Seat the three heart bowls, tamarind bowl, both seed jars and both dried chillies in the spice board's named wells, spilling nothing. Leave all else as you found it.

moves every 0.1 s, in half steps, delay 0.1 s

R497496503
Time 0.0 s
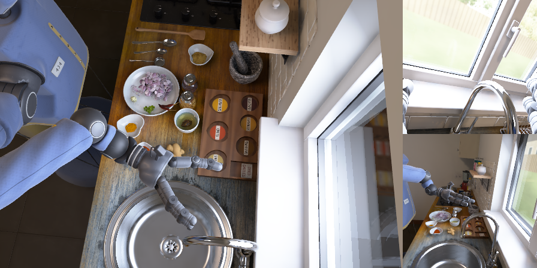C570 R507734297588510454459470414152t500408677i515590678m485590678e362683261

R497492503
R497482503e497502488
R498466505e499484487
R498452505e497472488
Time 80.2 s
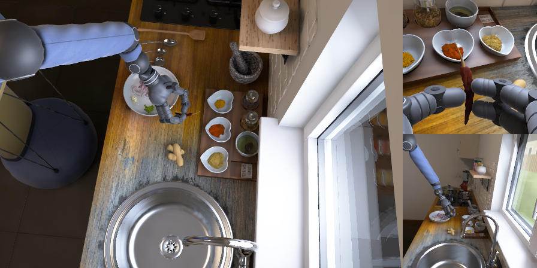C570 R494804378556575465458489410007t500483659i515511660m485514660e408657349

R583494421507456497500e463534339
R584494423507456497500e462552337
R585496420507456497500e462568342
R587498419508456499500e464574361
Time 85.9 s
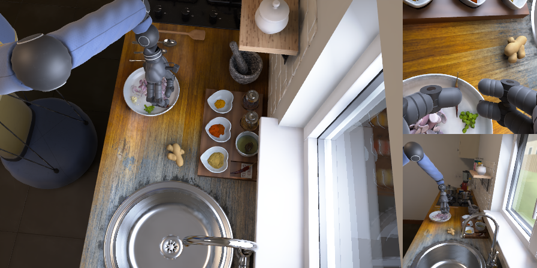C570 R474807399517588456460465415018t500479659i515519661m485520660e417672355

R472528526498506505500e501494561
R484522514e507510525
R494510505
hold
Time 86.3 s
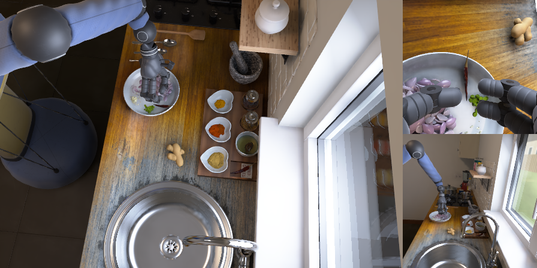C570 R469813404513588454458463417018t500479659i515519661m485520660e417668370

hold
hold
R498502501501500497500
R498506501
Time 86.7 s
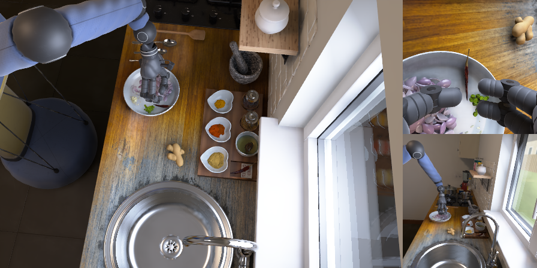C570 R469813404513588454458463417018t500479659i515519661m485520660e417669370

R498514496502498495500
R498520496503498492500
R499524494504498489500
R498524496505498491500
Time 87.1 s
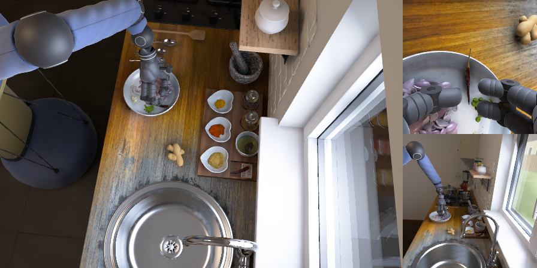C570 R469817403517588456457466416018t500479659i515519661m485520660e418670368

R500520496502498495500
R502518495
R502516495
R501516493
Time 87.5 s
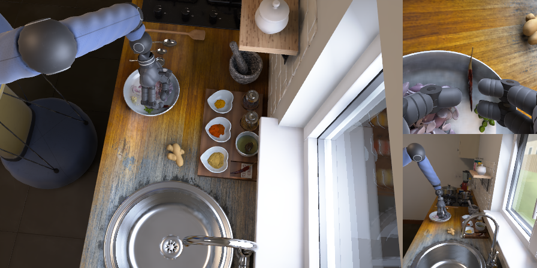C570 R470822401520588457457469415018t500479659i515519661m485520660e419673365

R502512495
R501508497
hold
hold
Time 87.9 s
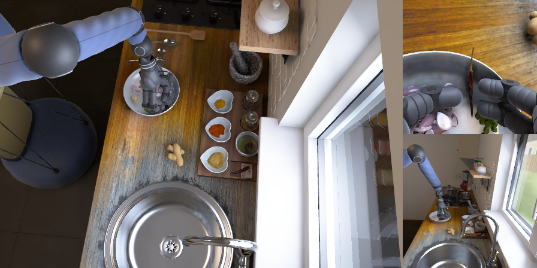C570 R470824400520588458457469415018t500479658i515519661m485520660e420675364

Rt500504500i500495499m500495499
Rt500505500
Ri500494500m500495500
Rt500504500i500495500m500495500
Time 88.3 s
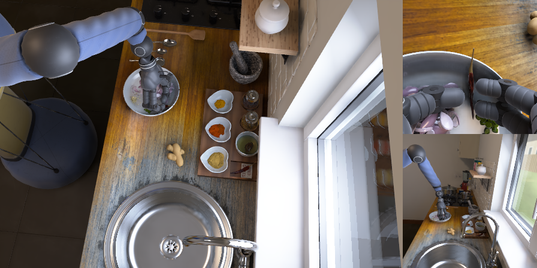C570 R470824400520588458457469415011t500483658i515516660m485516660e420675364

R498498501i500495500m500495500
Rt500503500i500495500m500495500
Rt500503500i500495500m500495500
Rt500504500i500495500m500495500
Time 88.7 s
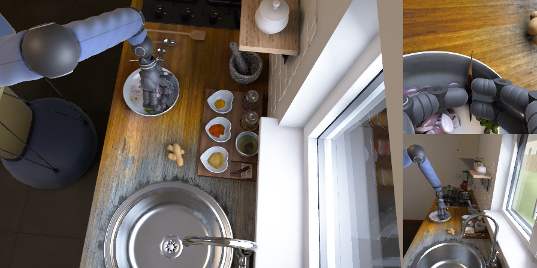C570 R470824400520588457457469415002t500486658i515510660m485511660e420675364

Rt500504500i500495500m500495500
Rt500501499i500499499m500499499
Rt500503498i500497498m500497498
Rt500505497i500496498m500496498
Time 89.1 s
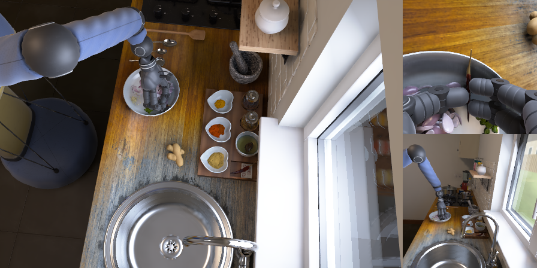C570 R470824400520588457457469415000t500487659i515508661m485508661e420675365

hold
hold
hold
hold
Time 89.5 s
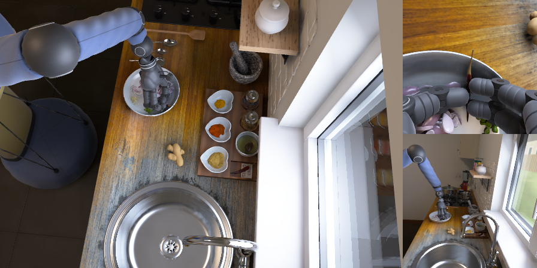C570 R470824400520588457457469415000t500487659i515508661m485508660e420675365

hold
hold
R498492501
R497486503
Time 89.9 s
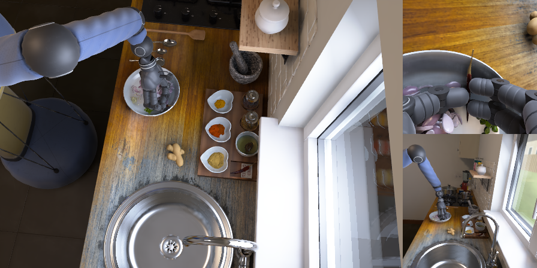C570 R470824400520588457457469415000t500487659i515508661m485508660e420675365

R496478506
R496472506
R498466505
R497464503e488478499
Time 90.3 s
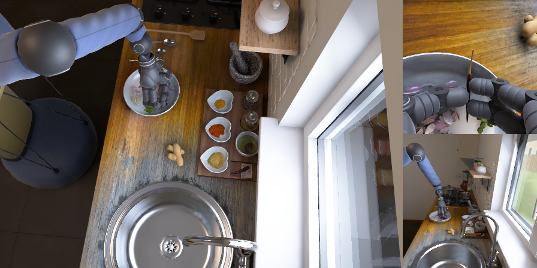C570 R470820400520588457457469415000t500487659i515508661m485508660e419673364

R497464503
R497464503
R497472503
R498482501500500500500
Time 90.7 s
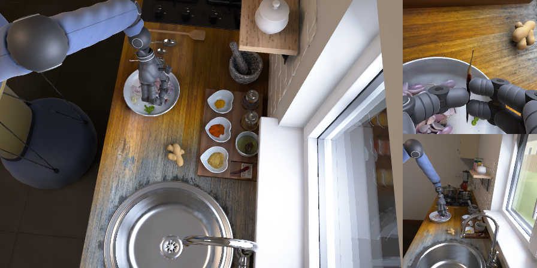C570 R470813401520588458457469415000t500487659i515508661m485508660e416667364

R498490501
hold
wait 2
R499488503
R500478500
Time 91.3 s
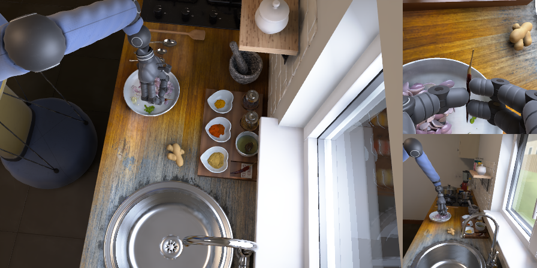C570 R470811400520588458457469415000t500487659i515508661m485508660e415666363

R505462496499498498500
R512454488500496496500
R526460475501494493500
R539472460502490490500
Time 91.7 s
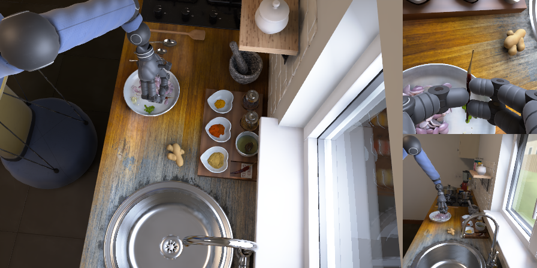C570 R471805399522588458458470414000t500487659i515508661m485508660e412662361

R556488444503486488500e489494446
R569496434504484485500e495518417
R574498430503482483500e501538394
R574500425503482481500
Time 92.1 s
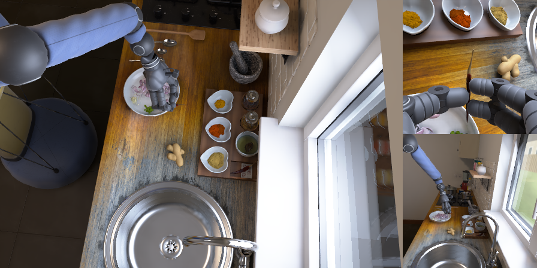C570 R483801388533587462464475410000t500487659i515508661m485508660e410660348

R577500423503480481500
R579500423504478480500
R582500419504478479500
R585500416505478478500e476534403
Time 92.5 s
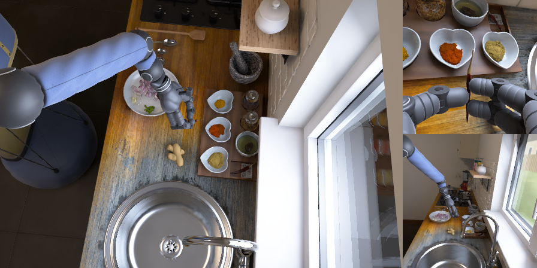C570 R498802374546583468472480406000t500487659i515508661m485508660e407666328

R586500418505478478500
R585500416505478478500
R585500416504478479500
R583502416504478479500
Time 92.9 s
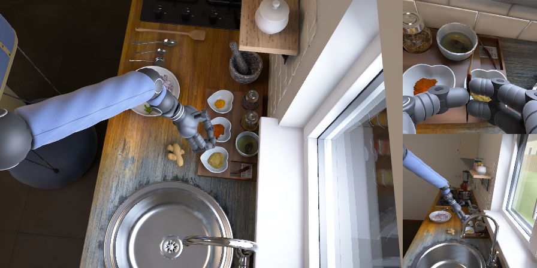C570 R517802356562576479484486402000t500487659i515508661m485508660e402673309

R577504428504480480500e477574410
R569508434505482482500e476604399
R557518446505488487500e480620408
R544532456502492490500e488618431
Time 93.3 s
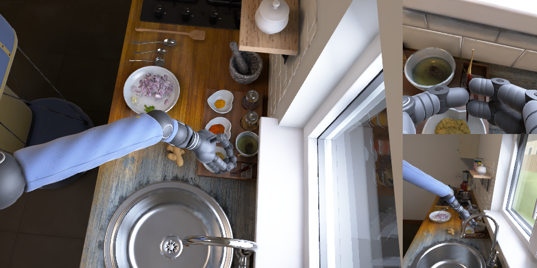C570 R536803338574567491498490401000t500487659i515508661m485508660e397686291

R529530476e497590460
R515522489e497562475
R504508498501498497500
hold
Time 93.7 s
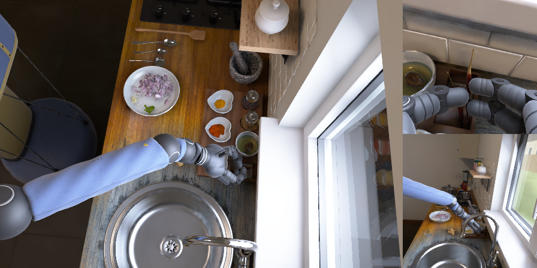C570 R543810330576564494501491400000t500487659i515508661m485508660e395704281

R498498501
hold
R499498503
hold
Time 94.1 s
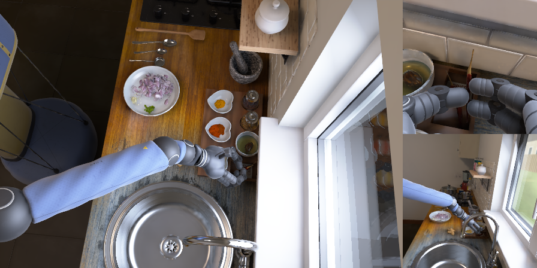C570 R543810330577564495501491400000t500487659i515508661m485508660e395705280

hold
R498496505
hold
hold
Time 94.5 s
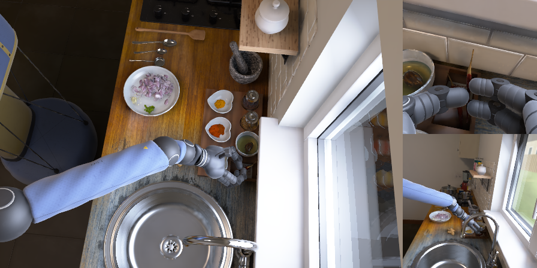C570 R543810330577564495501491400000t500487659i515508661m485508660e395705280

hold
R498500501i500495497m500497498
R496504502t500507496i500494496m500495497
R496512500i500493496
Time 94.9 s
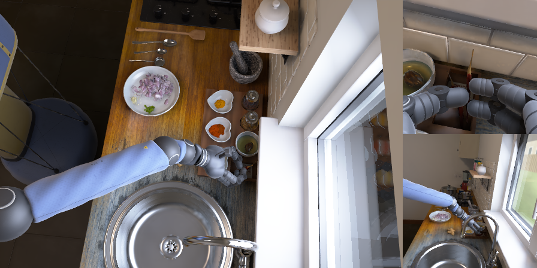C570 R544811330577564495501491400000t500487659i515508661m485508660e395705280

R496518500500502500500
R496522500
R496518502
R497514503
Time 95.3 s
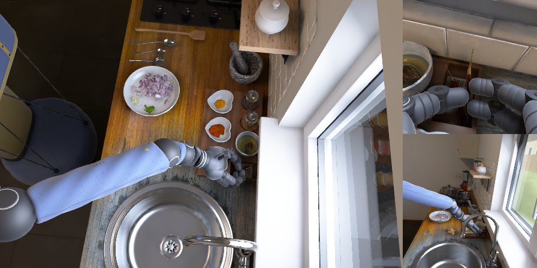C570 R543815330577564495500491400000t500487660i515508661m485508660e396707280

R499508503t500506497i500495498m500496498
R499504503t500502499i500498499m500499499
Rt500499500i500501500m500501500
Rt500497500i500502500m500502500
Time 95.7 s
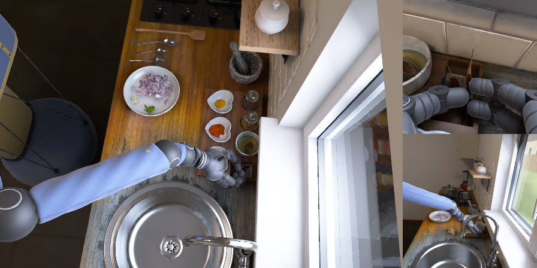C570 R543818330577564495500491400000t500487660i515508661m485508660e396709281

Rt500496500i500504500m500504500
Rt500491500i500511500m500510500
Rt500495499i500509499
Rm500507500
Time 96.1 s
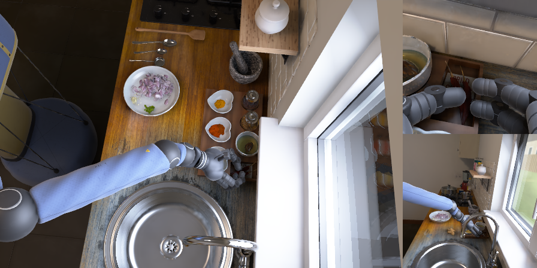C570 R543818330577564495500491400010t500481660i515514661m485513660e396709281

hold
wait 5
R498496501
R497496499
hold
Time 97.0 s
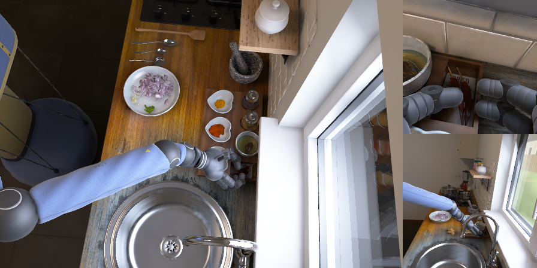C570 R543817330577564495500491400016t500480659i515519660m485518660e396709281

hold
hold
R497486503
R493474503
R488454503
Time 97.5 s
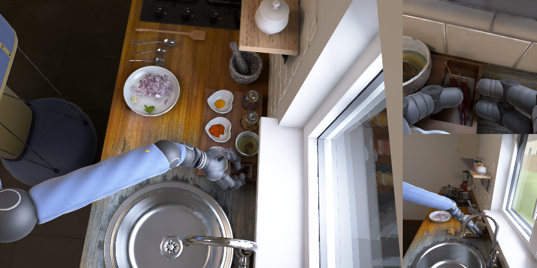C570 R543816330577564495500491400016t500480659i515519660m485518660e396709280

R483440501t500497500i500504500m500504500
R471428504502502499500t500488500i500512500m500512500
R454432510503504501500t500482504i500520507m500520507e465496465
R431438513503506501500t500481512i500521516m500521516e457500458
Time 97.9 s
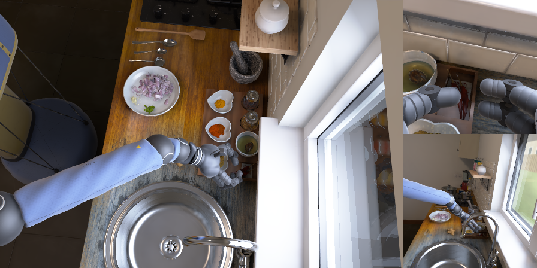C570 R538804330577563495500492400028t500474659i515525660m485525660e392703277

R412450513503508503500t500473517i500527516m500527516e454488461
R398454517505510502500t500476513i500520509m500521509e454478466
R392458518505510502500i500517504m500517504e452478467
R390460519506510504500
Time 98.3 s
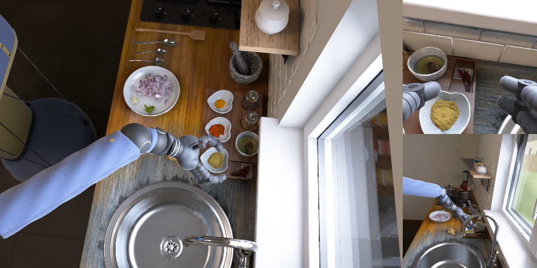C570 R519794333576564492494495400086t500444676i515553677m485553677e381700269

R396462518506510504500
R411466516503510503500t500498500
R427474513503508503500
R452482511e484486494
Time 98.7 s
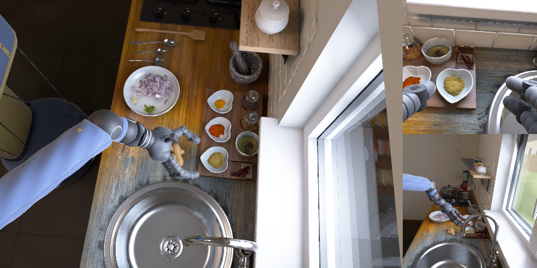C570 R499787336575565490487499401098t500439676i515560678m485560678e372696263

R470488507501504502500
R485492505499502503500
hold
hold
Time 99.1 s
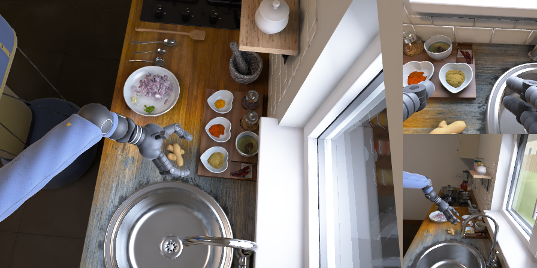C570 R493785337574566489485500401100t500438677i515560678m485560678e370693262

hold
hold
hold
hold
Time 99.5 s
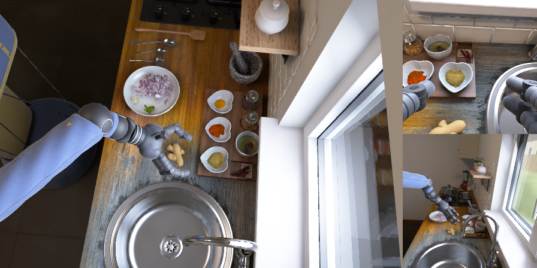C570 R493785337574567489485500401100t500438677i515560678m485560678e370692263

hold
hold
hold
hold
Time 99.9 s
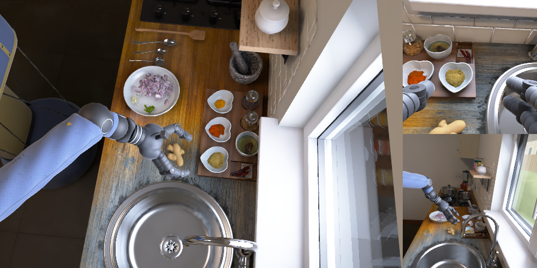C570 R493785337574567489485500401100t500438677i515560678m485560678e370692263

done
